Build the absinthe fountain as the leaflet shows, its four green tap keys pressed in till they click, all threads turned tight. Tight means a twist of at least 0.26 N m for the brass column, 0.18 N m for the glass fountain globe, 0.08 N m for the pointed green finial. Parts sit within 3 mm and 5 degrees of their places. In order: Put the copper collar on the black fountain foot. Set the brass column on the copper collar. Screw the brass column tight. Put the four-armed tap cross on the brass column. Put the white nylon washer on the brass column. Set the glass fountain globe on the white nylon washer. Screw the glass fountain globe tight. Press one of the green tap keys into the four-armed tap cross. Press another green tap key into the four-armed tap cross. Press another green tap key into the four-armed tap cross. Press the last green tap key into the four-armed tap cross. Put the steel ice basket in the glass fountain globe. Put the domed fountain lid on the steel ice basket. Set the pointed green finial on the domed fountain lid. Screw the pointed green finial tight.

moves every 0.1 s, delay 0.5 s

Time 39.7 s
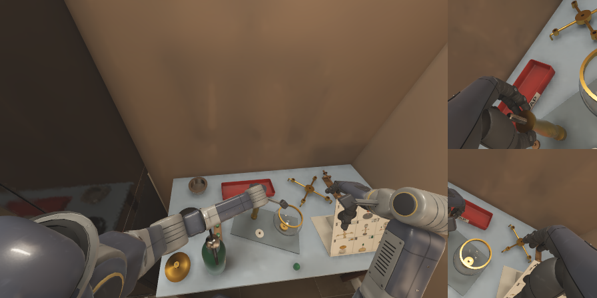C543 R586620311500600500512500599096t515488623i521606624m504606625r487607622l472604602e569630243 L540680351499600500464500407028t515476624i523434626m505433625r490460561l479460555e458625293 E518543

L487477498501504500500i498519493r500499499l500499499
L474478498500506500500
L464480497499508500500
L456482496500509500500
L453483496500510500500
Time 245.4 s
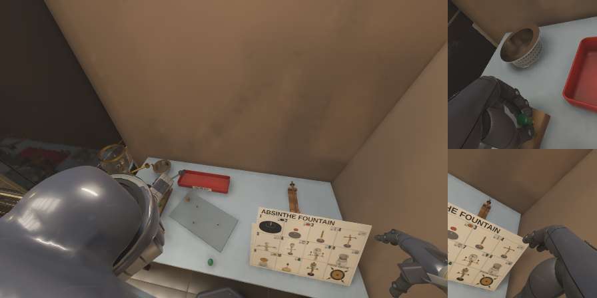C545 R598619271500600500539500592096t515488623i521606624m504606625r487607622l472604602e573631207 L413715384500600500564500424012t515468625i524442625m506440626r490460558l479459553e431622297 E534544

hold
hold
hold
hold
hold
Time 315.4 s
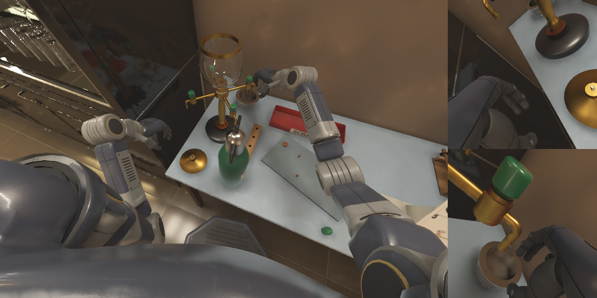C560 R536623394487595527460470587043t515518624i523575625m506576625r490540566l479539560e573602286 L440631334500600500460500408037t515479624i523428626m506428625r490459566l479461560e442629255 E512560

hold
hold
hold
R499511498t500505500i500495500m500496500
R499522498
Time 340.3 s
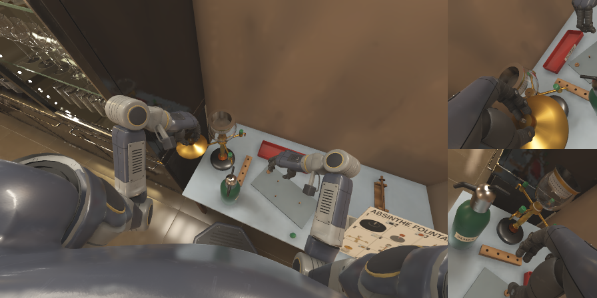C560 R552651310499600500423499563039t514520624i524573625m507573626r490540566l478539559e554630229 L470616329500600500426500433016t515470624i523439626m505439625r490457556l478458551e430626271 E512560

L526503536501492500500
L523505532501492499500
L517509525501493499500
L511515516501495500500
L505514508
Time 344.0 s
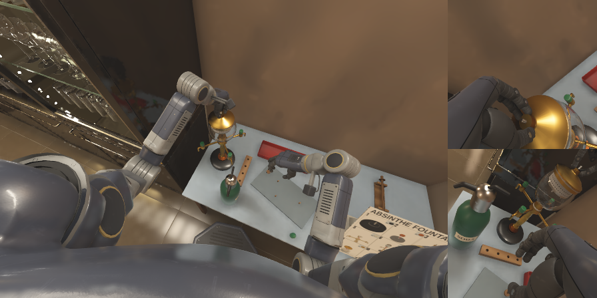C560 R552651310499600500423499563039t514520624i524573625m507573626r490540566l478539559e554630229 L496626366502600502451503413018t515472624i524439626m505438626r490457556l478458551e435616295 E512560

Lr500501504l501501502
Lr500499503l500500502
Lr500500502l500500502
Lr500500502
Ll500500502
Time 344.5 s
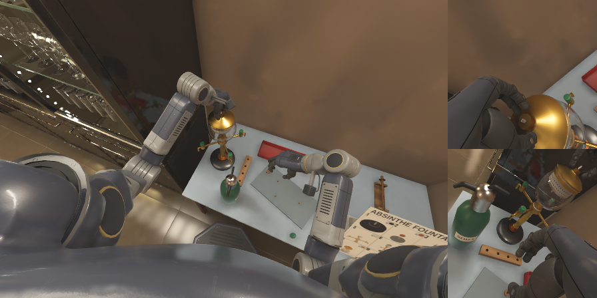C560 R552651310499600500423499563039t514520624i524573625m507573626r490540566l478539559e554630229 L496626365502600502451503413038t515480624i523427626m505427626r490458558l478459553e435616295 E512560

L500497499r500500502
L500489498r500501501
L499479497r500501501l501500501
L496473494
L491471488500499500500l501501501
L482479475
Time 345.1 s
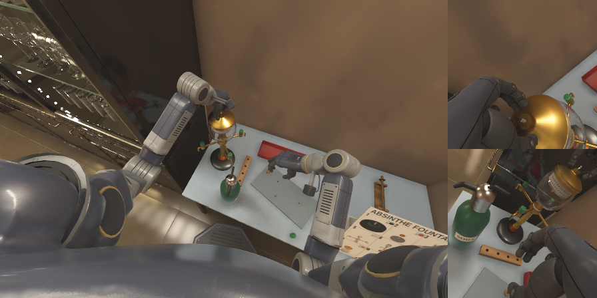C560 R552651310499600500423499563039t514520624i524573625m507573626r490540566l478539559e554630229 L496626365502600502451503413041t515481624i524425626m506426626r490459564l478460558e435616295 E512560

L474489464499499500500e488509482
L470498460e488515472
L469504459500499500500e493519463
L469509459
L469512460499499501500
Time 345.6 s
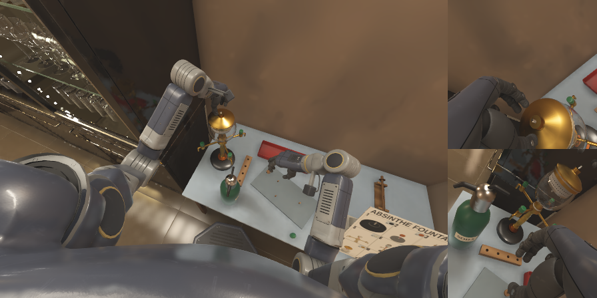C560 R552651310499600500423499563039t514520624i524573625m507573626r490540566l478539559e554630229 L494615363502600502451503413041t515481624i524425626m506426626r490460566l479460559e434613299 E512560

L468513461
L466513463499499501500
L464513466
L462513468499499501500
L460513471
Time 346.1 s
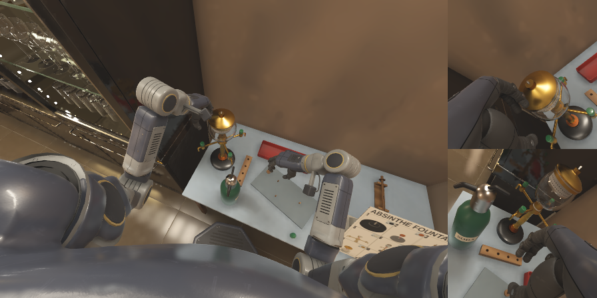C560 R552651310499600500423499563039t514520624i524573625m507573626r490540566l478539559e554630229 L478615343503600503453504412041t515481624i524425626m506426626r490460566l479461559e430622281 E512560

L457514475499499501500
L455514478
L454514480499499501500
L453513483
L452513486499499501500
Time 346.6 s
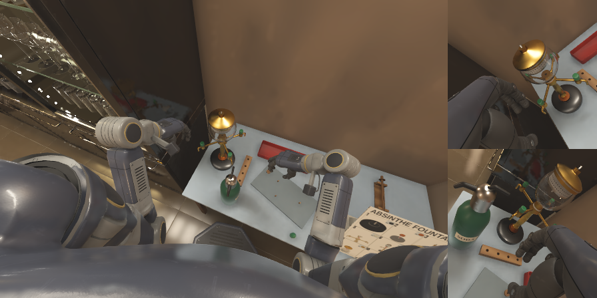C560 R552651310499600500423499563039t514520624i524573625m507573626r490540566l478539559e554630229 L458621324502600502455503411041t515481624i524425626m506426626r490460566l479461559e446630253 E512560

L452513489
L452514490500499500500
L453516490500498500500
L455519491
L459523492499499501500
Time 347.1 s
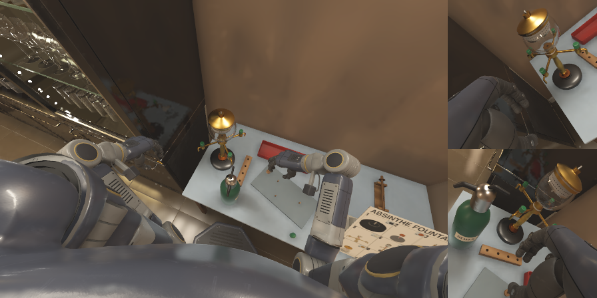C560 R552651310499600500423499563039t514520624i524573625m507573626r490540566l478539559e554630229 L436628313501600501456502410041t515481624i524425626m506426626r490460566l479461559e456629249 E512560

L466526492
L477527494500499501500
L487525496
L495515498500499501500
hold
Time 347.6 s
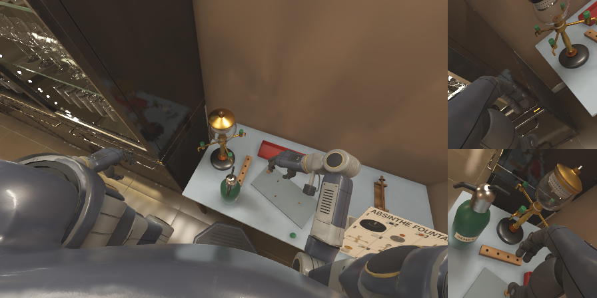C560 R552651310499600500423499563039t514520624i524573625m507573626r490540566l478539559e554630229 L407638308502600501458502409041t515481624i524425626m506426626r490460566l479461559e446630254 E512560

hold
hold
hold
hold
R512510494500496500500t501494501i500507500m500507500
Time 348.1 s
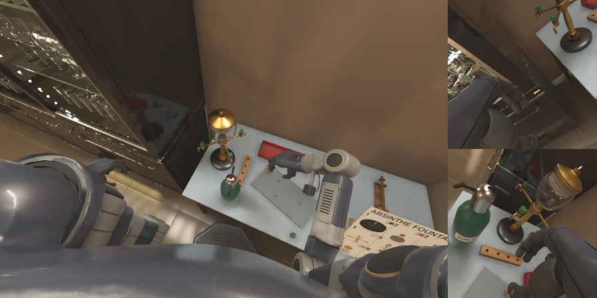C560 R552651310499600500423499563039t514520624i524573625m507573626r490540566l478539559e554630229 L396651305501600500460501409041t515481624i524425626m506426626r490460566l479461559e444630255 E512560

R525522488500492500500
R532528485500490500500t500495500
R534531483500489500500
R533532481500488500500
R531533479500488499500
R528534476500489499500
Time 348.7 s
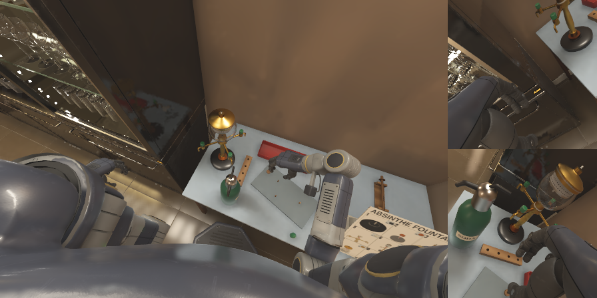C560 R555653309500600500421500561042t515519624i524575625m507575626r490540566l478539559e554630229 L396651305500600500460500408041t515481624i524425626m506426626r490460566l479461559e445630255 E512560

R524534473500488500500
R521534471500488500500
R518535470500488499500
R513535467500488499500
R510534465500488500500 L500500499
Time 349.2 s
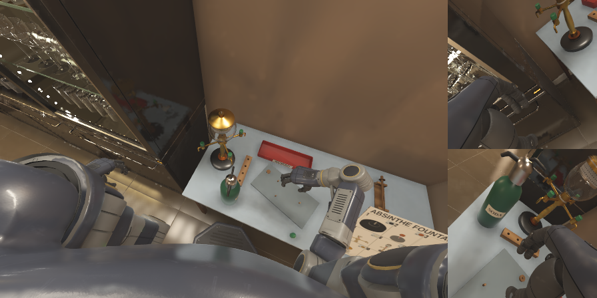C560 R572671300499600500410499543052t515514624i524580625m507580626r490540566l478539559e555630230 L396651306500600500460500408041t515481624i524425626m506426626r490460566l479461559e444630255 E512560

R506533464500488500500
R503532464500489499500
R500530464500489499500
R498527466500489500500
R497523471500491500500
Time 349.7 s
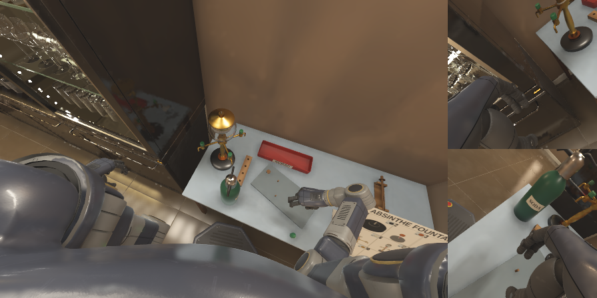C560 R583690283499600500402499522052t515514624i524580625m507580626r490540566l478539559e556630230 L396651306500600500460500408041t515481624i524425626m506426626r490460566l479461559e444630255 E512560

R498519476500493499500
R499511486
R500503495500499500500
R500499499
R500499500
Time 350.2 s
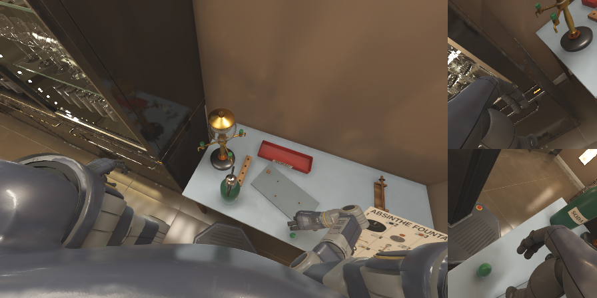C560 R584708264499600500400499500052t515514624i524580625m507580626r490540566l478539559e553630230 L396651306500600500460500408041t515481624i524425626m506426626r490460566l479461559e444630255 E512560

hold
hold
R500513499t500505500i500495500m500495500
R501525500e519499498
R501526500t500505500i500495500m500495500
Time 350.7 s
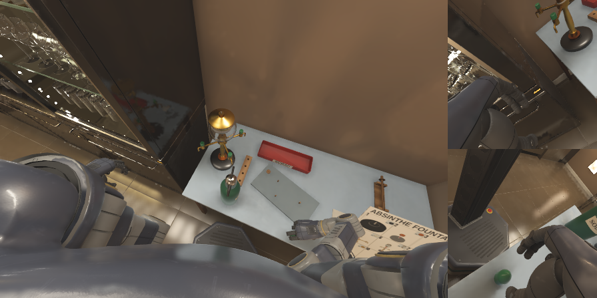C560 R583713257500600501400500494052t515514624i524580625m507580626r490540566l478539559e552630230 L396651306500600500460500408041t515481624i524425626m506426626r490460566l479461559e444630255 E512560

R501522499500500500500t500504500i500495500m500494500
R500516499t500504500i500495500m500495500
R500509499i500495500m500494500
R500504500t500504500i500495500m500494500
Ri500495500m500494500
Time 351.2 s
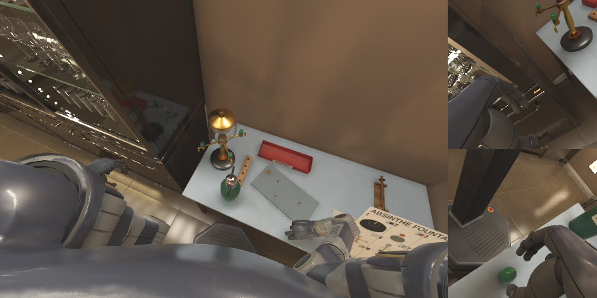C560 R583721258500600500400500494043t515518624i524576625m507576626r490540566l478539559e556630229 L396651306500600500460500408041t515481624i524425626m506426626r490460566l479461559e445630255 E512560

Rt500504500i500495500m500494500
Rt500504500i500495500m500494500
Rt500504500i500495500m500494500
Rt500499500i500495500m500499499
R499500499i500494500
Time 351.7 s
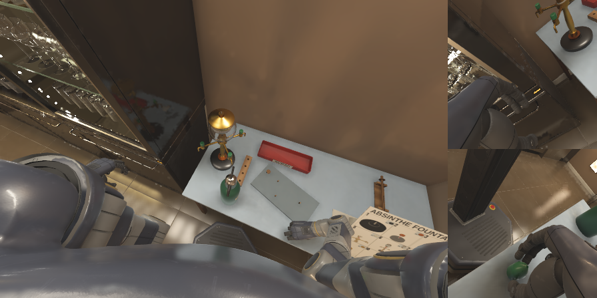C560 R583727258500600500400500494030t515523624i524568625m507567626r490540566l478539559e562629230 L396651306500600500460500408041t515481624i524425626m506426626r490460566l479461559e444630255 E512560

Rt500506499i500498499m500496498
Rt501517497i499495498m499492498r500500498l501500498
Rt502518496m499492498r500500497
Rt502519495i498493498m499491497l501500497
Ri498492497m500490496r500500497
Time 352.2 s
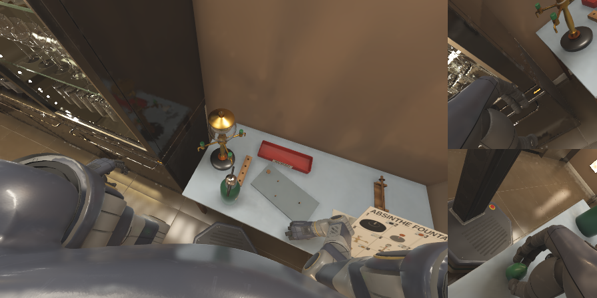C560 R583727258500600500400500494022t515524625i524561626m507562626r490540566l478539559e562629230 L396651306500600500460500408041t515481624i524425626m506426626r490460566l479461559e444630255 E512560

Rr500500497l501500497
Ri499491497r500500497
Rr500500497l500500498
Ri499492497r500500497l500500498
R500501499
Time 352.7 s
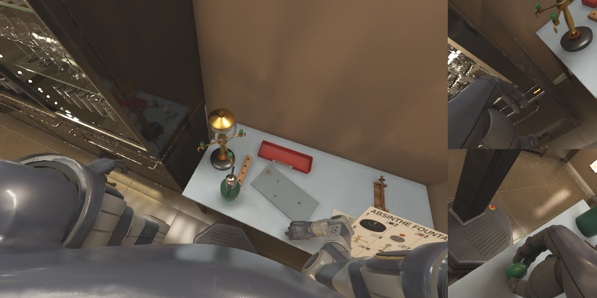C560 R583727258500600500400500494019t515527624i524561626m506560626r490540563l479539557e562629230 L396651306500600500460500408041t515481624i524425626m506426626r490460566l479461559e444630255 E512560

hold
Rt501520494m499490495r499501498l500501499
Rt501522493i498490497m499489495
R500496499t502526491i498489496m499487494l500501499
R500488500500501500500r500501499l500501499
R499480504500503500500i498488496r500502499
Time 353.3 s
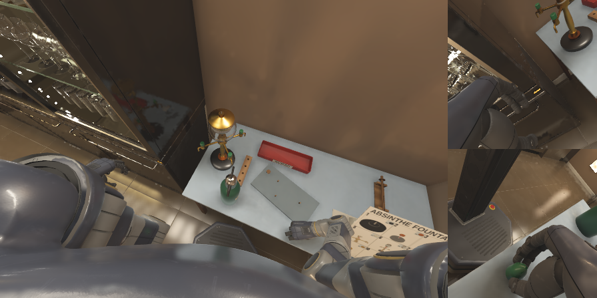C560 R583727258500600500400500494019t515527625i524560625m507560625r491540559l479539553e562629230 L396651306500600500460500408041t515481624i524425626m506426626r490460566l479461559e444630255 E512560

R498476510500505500500l500501499
R497471516500507500500
R497466522500508500500
R497462526500510500500
R496460529500511500500
R495459531500511500500
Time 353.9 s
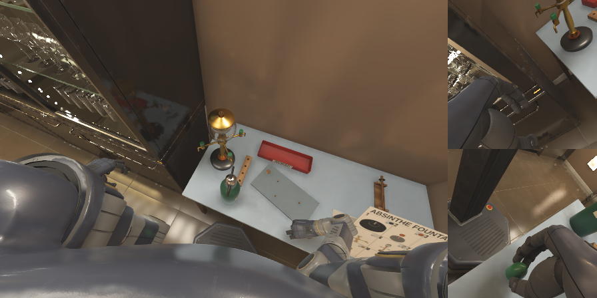C560 R583722259500600500400500496018t516527624i524560625m507560625r490542556l478541551e558629229 L396651306500600500460500408041t515481624i524425626m506426626r490460566l479461559e444630255 E512560

R495459532500512501500
R496459532500512501500
R496459531501511500500
R496459531501511500500
R496458531500512500500
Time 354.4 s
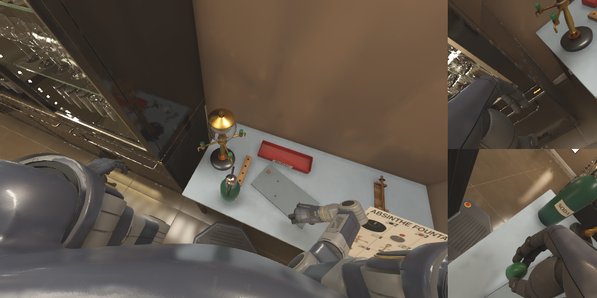C560 R581700273500600500401500515018t516527624i524560625m507560625r490543556l478542551e552630229 L396651306500600500460500408041t515481624i524425626m506426626r490460566l479461559e444630255 E512560

R496459532500512500500
R496459532501512501500e523498505
R496459531501512501500
R496459530500512500500
R495459531500511500500
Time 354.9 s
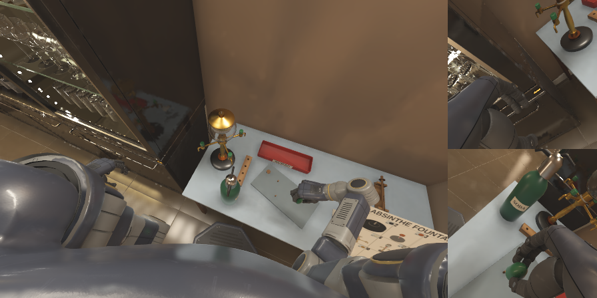C560 R579677292500600500407500536018t516527624i524560625m507560625r490543556l478542551e555630230 L396651306500600500460500408041t515481624i524425626m506426626r490460566l479461559e445630255 E512560

R495459532500511501500
R496459532501512501500
R496459531501512500500
R495458531500512500500
R496458531500512500500
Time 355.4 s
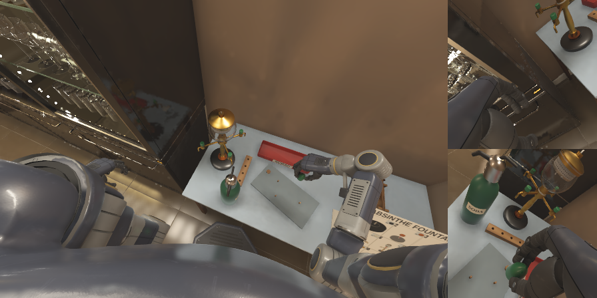C560 R577654310500600500417500556018t516527624i524560625m507560625r490543556l478542551e567628234 L396651306500600500460500408041t515481624i524425626m506426626r490460566l479461559e444630255 E512560

R496459531501512500500
R496459531501512500500m499486493
R496461529500511500500e517475532
R496465526500510500500
R497475518501507500500
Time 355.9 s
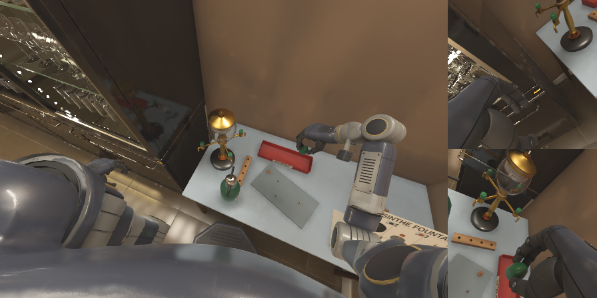C560 R574631328500600500432500573018t516527624i524560625m507560625r490543556l478542551e581622247 L396651305500600500460500408041t515481624i524425626m506426626r490460566l479461559e444630255 E512560

R499488507
hold
hold
hold
hold
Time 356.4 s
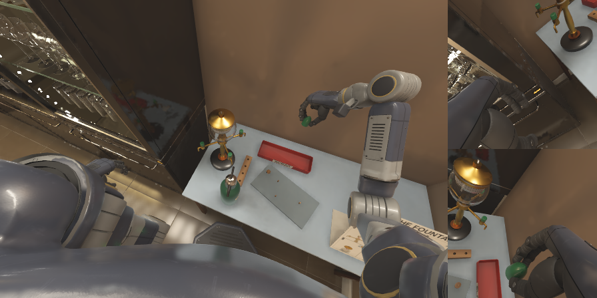C560 R572610345500600500448500585018t516527624i524560625m507560625r490543556l478542551e591609265 L396651305500600500460500408041t515481624i524425626m506426626r490460566l479461559e444630254 E512560

B500501501
L500500499 B500507504
B500518509
B500530515
B500540521
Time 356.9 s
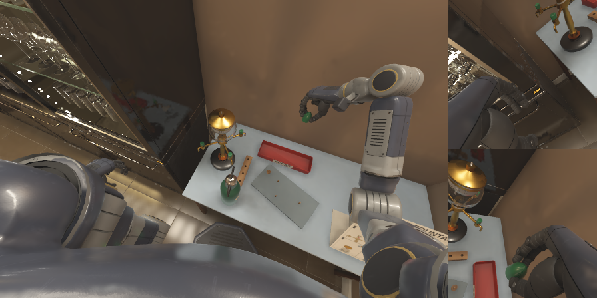C560 R572609346500600501449500586018t516527624i524560625m507560625r490543556l478542551e591608267 L396651305500600500460501408041t515481624i524425626m506426626r490460566l479461559e444630255 E512560

B500549525
B500554528
B500555529
B500553528
B500549525
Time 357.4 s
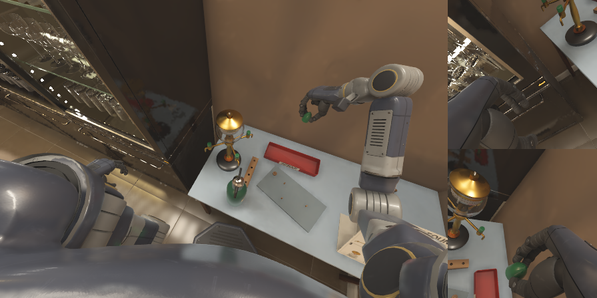C560 R571609346499600501449499586018t516527624i524560625m507560625r490543556l478542551e588608268 L394650305500600500460500408041t515481624i524425626m506426626r490460566l479461559e441630255 E512560

B500542522
B500532517
B500521511
B500509505
hold
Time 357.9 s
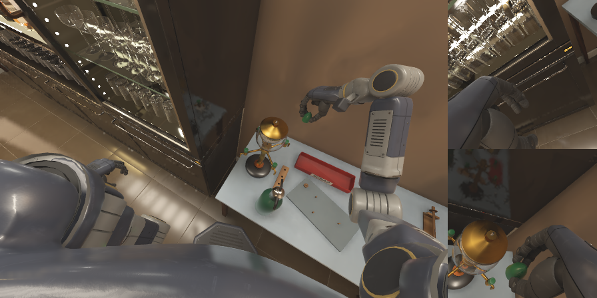C561 R572609345501600500449500586018t516527624i524560625m507560625r490543556l478542551e596608264 L396652305501600500460500408041t515481624i524425626m506426626r490460566l479461559e449630254 E512560

hold
R502500498500500501500
hold
hold
hold
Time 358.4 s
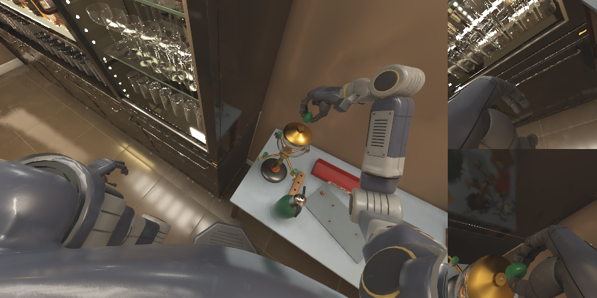C561 R573609345501600500449500586018t516527624i524560625m507560625r490543556l478542551e594608266 L397652305501600500460501408041t515481624i524425626m506426626r490460566l479461559e447630254 E512560

hold
hold
hold
R502494498500503500500
R502489498500505500500
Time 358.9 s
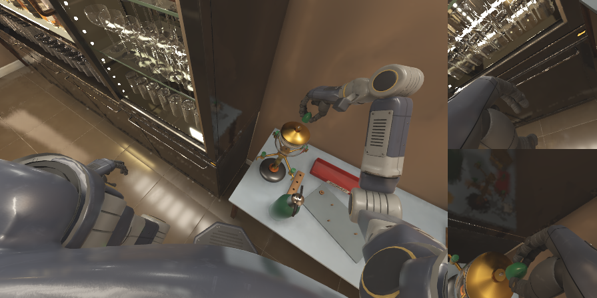C560 R572609346500600500449499586018t516527624i524560625m507560625r490543556l478542551e591608267 L396651305500600500460500408041t515481624i524425626m506426626r490460566l479461559e445630254 E512560

R501497498500504500500i497489496m498485492
R500507499
R500507499500501500500
hold
hold
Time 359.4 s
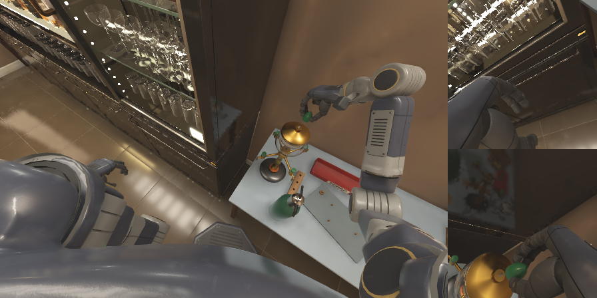C560 R572607346500600500451499587018t516527624i524560625m507560625r490543556l478542551e591607267 L395651305500600500460500408041t515481624i524425626m506426626r490460566l479461559e444630255 E512560

hold
Rt501518495i499492498m500489495
Rt501517495
Ri499492497
Rt500518495
R500499498
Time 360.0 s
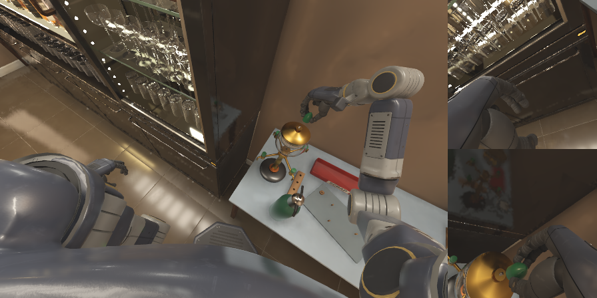C560 R573609345500600500454500589018t516527624i523561625m505559625r490543556l478542551e591608266 L396651305500600500460500408041t515481624i524425626m506426626r490460566l479461559e444630254 E512560

hold
hold
R497514501
R495527503
R497520501
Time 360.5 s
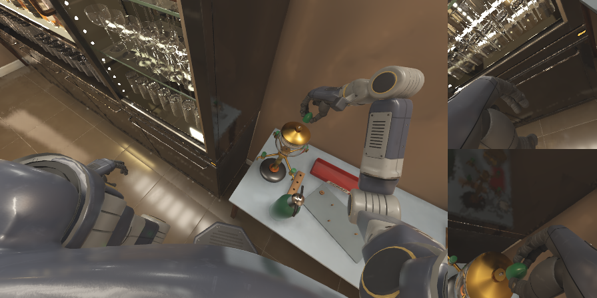C560 R573609345500600500454500589018t516527625i524560625m506559625r490543556l478542551e591608266 L396651305500600500460500408041t515481624i524425626m506426626r490460566l479461559e445630254 E512560

R499506499
hold
hold
R500502499
R500504499
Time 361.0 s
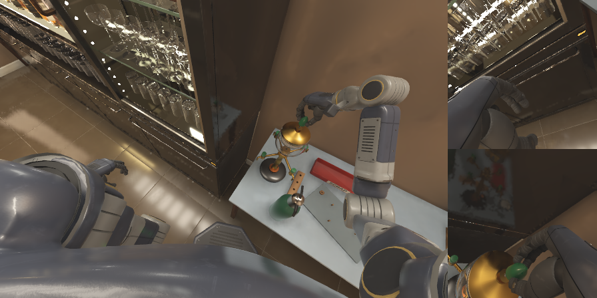C560 R571616346499600500454500589018t516527625i524560625m506559625r490543556l478542551e589611264 L396651305500600500460500408041t515481624i524425626m506426626r490460566l479461559e444630255 E512560

R500504499
R500504499
R500503499
R500502499t499519495
hold
hold
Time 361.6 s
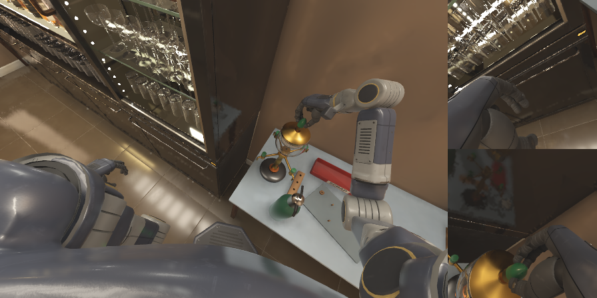C560 R571618347500600500454500589018t516527625i524560625m506559625r490543556l478542551e588612263 L396651305500600500460500408041t515481624i524425626m506426626r490460566l479461559e444630255 E512560

hold
R500502499
R500504498
R500505498t501520494
R500504499500503500500t501521493m500488494
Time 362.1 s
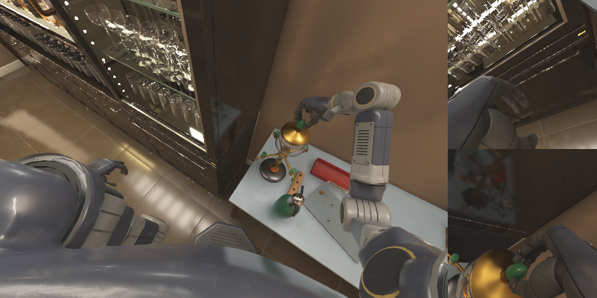C560 R571619347500600500454500589018t515526625i524560625m506559625r490543556l478542551e587613262 L396651305500600500460500408041t515481624i524425626m506426626r490460566l479461559e444630254 E512560

R501504499500517500500t501522493i498492498
R501504499500532500500t501525492i498491497m500487493
R501503499499540500500t501526491i498490496m499486493
R502503499499541500500
R502503499500541500500
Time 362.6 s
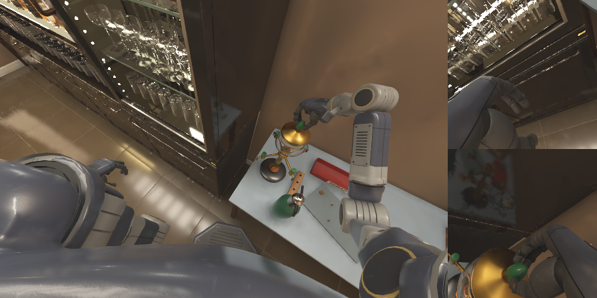C560 R571621347500600500454499589018t514526625i524560625m506559625r490543556l478542551e587614262 L396651305500600500460500408041t515481624i524425626m506426626r490460566l479461559e445630255 E512560

R502503498500541500500t502525492e489501509
R501503498500541500500
R501503498499541500500
R501503497499541500500
R501503497500539499500
